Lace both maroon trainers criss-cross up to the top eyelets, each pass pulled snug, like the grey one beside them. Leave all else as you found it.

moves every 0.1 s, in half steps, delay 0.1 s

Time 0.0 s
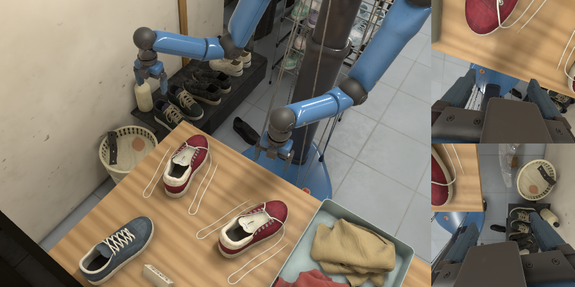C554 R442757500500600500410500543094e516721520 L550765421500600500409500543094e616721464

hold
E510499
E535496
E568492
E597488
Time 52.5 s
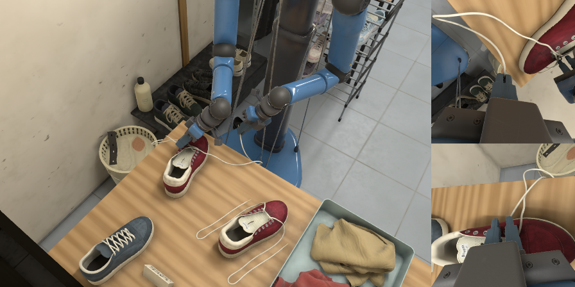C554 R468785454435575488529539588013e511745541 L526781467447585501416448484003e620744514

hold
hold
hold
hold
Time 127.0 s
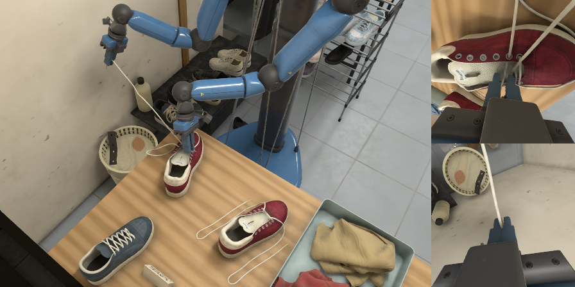C554 R391762540461591486440463429005e486743557 L478786447508590457553533579013e551731490

hold
hold
L500500500500500500487
hold
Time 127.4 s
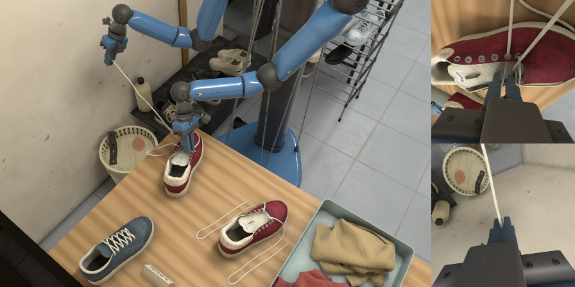C554 R391762540461591486440463429005e486743557 L478786447510590457555531577013e550730490

hold
hold
hold
hold
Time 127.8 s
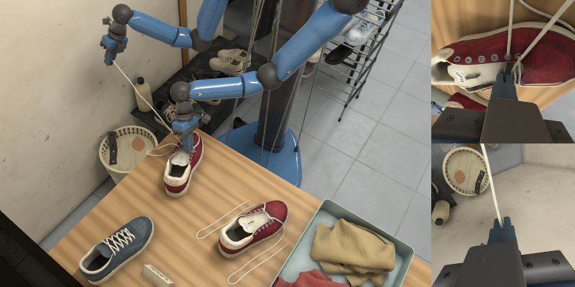C554 R391762540461591486440463429005e486743557 L478786447510590457555531577002e550730490

L503498500
L502494503
L505488504
L514482505
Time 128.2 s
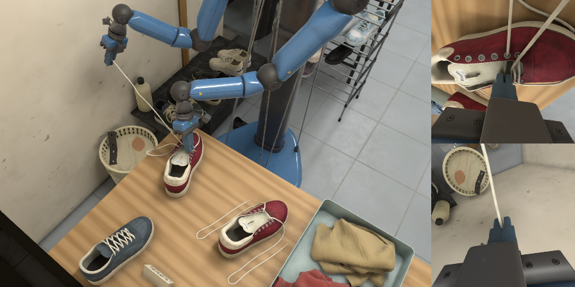C554 R391762540461591486440463429005e486743557 L478785447510590457555531577002e550730490

L521480504
L517488502500500500500
hold
L502500499
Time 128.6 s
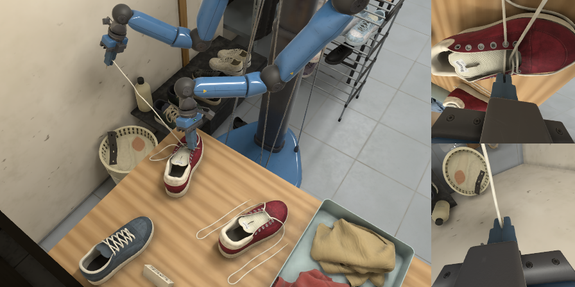C554 R391762540461591486440463429005e486743557 L481782448510590457555531577002e554732490

hold
hold
hold
hold
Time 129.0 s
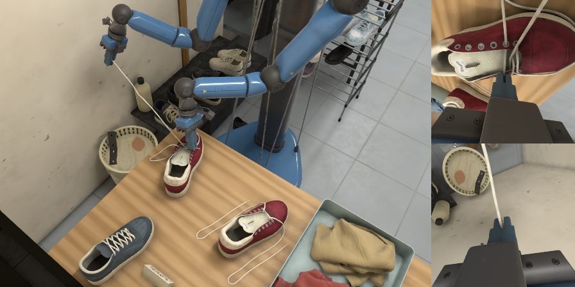C554 R391762540461591486440463429005e486743557 L481782448510590457555531577002e554732490

hold
L531482504490488500500
L564466505480476503500
L589456505475472504500
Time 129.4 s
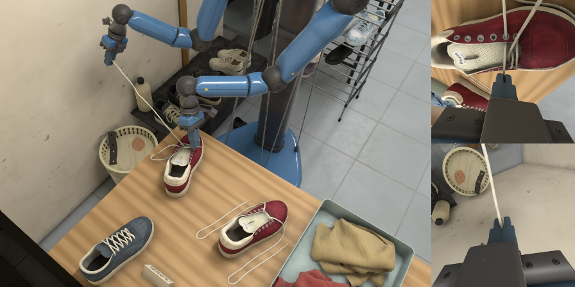C554 R391762540461591486440463429005e486743557 L488778448513587451548537579002e559735492

L605452503476470505500
L610456497482476506500
L613464490488484504500
L615470486494492505500
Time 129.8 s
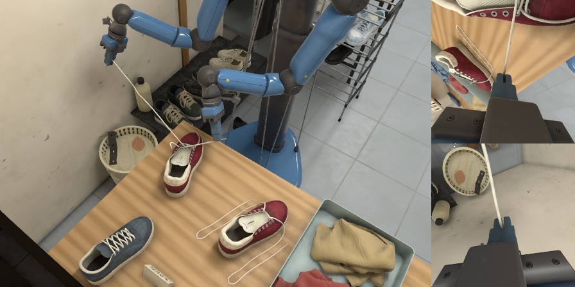C554 R391762540461591486440463429005e486743557 L508770448517581443534549580002e571741495

L615472483496498505500
L614472482496498505500
L615472483
L615472483500498500500
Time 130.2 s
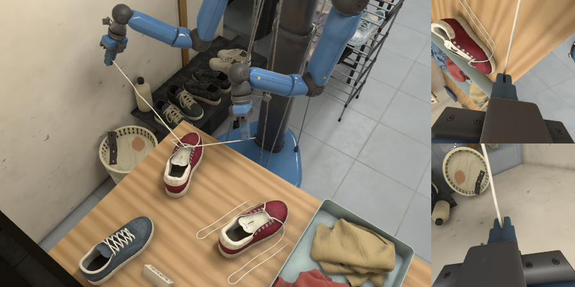C554 R391762540461591486440463429005e486743557 L536763444515580442529553580002e598747500

L612472483502496499500
L604474485500496497500
L589478485500496497500
L564484489
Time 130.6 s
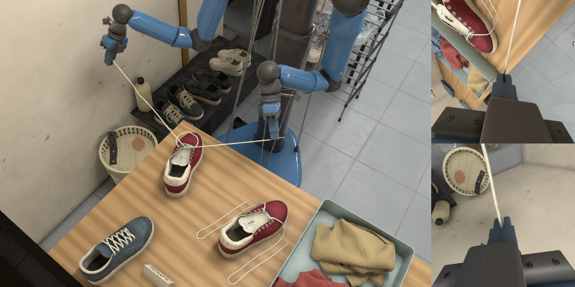C554 R391762540461591486440463429005e486743557 L557758441516581443528552581002e610746505

L541490494499498498500
L519496498
hold
hold
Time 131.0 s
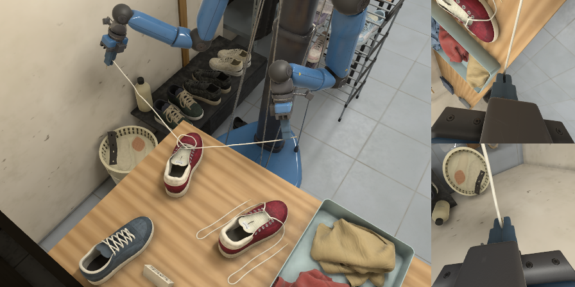C554 R391762540461591486440463429005e486743557 L564756440517580443527552581002e616745509

hold
hold
hold
hold
hold
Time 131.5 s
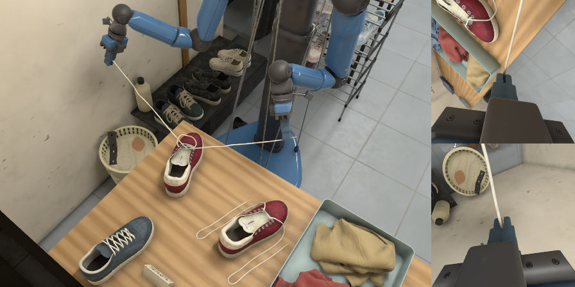C554 R391762540461591486440463429005e486743557 L564756440517580443527552581002e616746509

hold
R499500498
R491498484500496500500
R479494466500490503500
R465490444500484503500
R455488427500480503500 L504500499
